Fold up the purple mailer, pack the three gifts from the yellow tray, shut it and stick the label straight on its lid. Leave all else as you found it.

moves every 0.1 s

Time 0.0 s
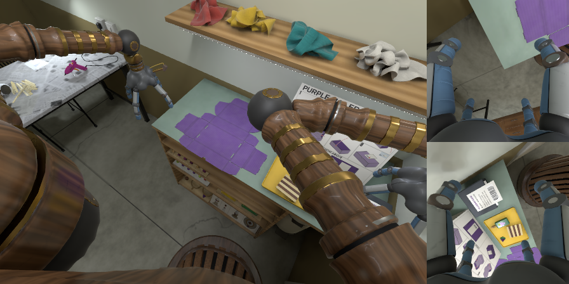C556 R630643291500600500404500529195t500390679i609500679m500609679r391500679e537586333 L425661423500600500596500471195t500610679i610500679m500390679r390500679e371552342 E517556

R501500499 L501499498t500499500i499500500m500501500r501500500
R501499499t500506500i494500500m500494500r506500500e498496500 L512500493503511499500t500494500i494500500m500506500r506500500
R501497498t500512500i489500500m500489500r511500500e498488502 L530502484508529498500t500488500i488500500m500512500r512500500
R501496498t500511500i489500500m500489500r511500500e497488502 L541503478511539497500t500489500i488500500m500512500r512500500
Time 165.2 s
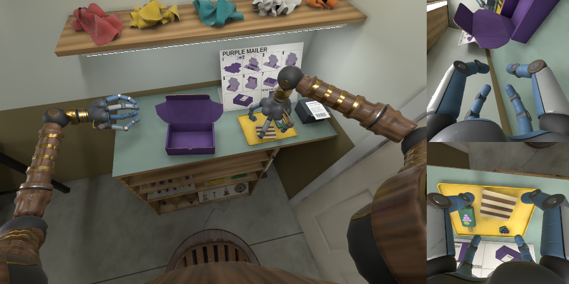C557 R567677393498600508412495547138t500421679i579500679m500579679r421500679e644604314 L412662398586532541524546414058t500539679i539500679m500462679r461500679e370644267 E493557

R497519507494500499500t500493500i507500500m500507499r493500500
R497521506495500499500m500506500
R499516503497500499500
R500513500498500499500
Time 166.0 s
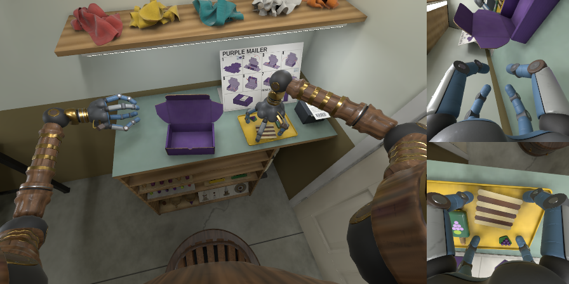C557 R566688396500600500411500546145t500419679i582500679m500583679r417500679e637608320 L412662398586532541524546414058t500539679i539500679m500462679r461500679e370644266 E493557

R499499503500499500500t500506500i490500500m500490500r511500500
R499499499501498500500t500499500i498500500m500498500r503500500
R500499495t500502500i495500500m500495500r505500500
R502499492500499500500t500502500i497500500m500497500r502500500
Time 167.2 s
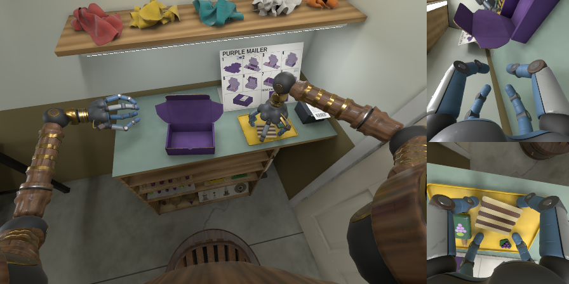C557 R569688393500600500409500542114t500433679i567500679m500567679r434500679e640608317 L412662398586532541524546414058t500539679i539500679m500462679r461500679e370644266 E493557

Rt500513499i479500497m500480497r520500497
Rt500500501i501500500m500501500r499500500
Rt500496500
hold
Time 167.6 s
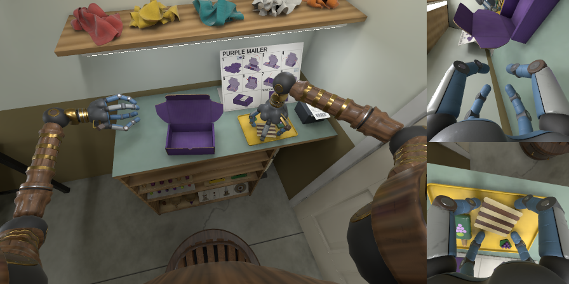C557 R569688393500600500409500542109t500435679i563500679m500563679r437500678e640608317 L412662398586532541524546414058t500539679i539500679m500462679r461500679e370644266 E493557

Rt500498500
Rt500503500i497500500m500497500r503500500
R500500499t500505500i495500500m500495500r505500500
R500501499t500505500
Rt500505500i495500500m500495500r505500500
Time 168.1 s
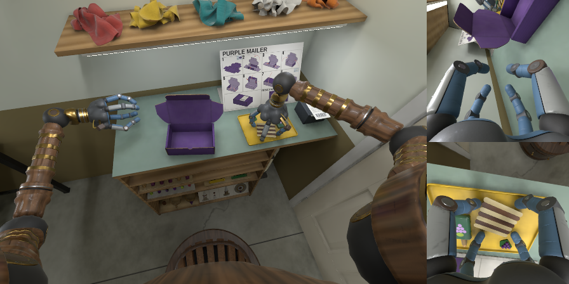C557 R568689393500600500409500542103t500438679i562500679m500562679r439500679e640608317 L412662398586532541524546414058t500539679i539500679m500462679r461500679e370644266 E493557

Rt500505500i495500500m500495500r505500500
R500499499t500505500i495500500m500495500r505500500
R500498499t500505500i495500500m500495500r505500500
R500497499t500500501i495500500m501500500r505500500
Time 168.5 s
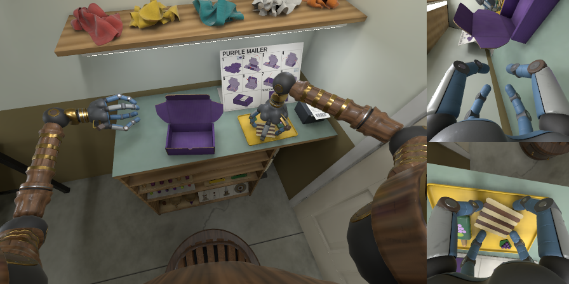C557 R568688393500600500409500542093t500444679i556500679m500557679r444500679e640608317 L412662398586532541524546414058t500539679i539500679m500462679r461500679e370644266 E493557

R500496499t500499500i495500500m500501500r505500500
R501496499i495500500r504500500e500495504
R501495499i495500500r504500500
R500495499i495500500r504500500
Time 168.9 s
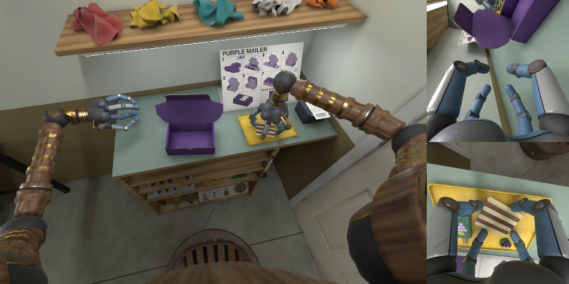C557 R569687393500600500409500542095t500443679i550500679m500558679r450500679e641606317 L412662398586532541524546414058t500539679i539500679m500462679r461500679e370644266 E493557

R500495499i495500500r504500500
R500493499i495500500r504500500
R500492500i495500500r504500500
R500492499i495500500r504500500
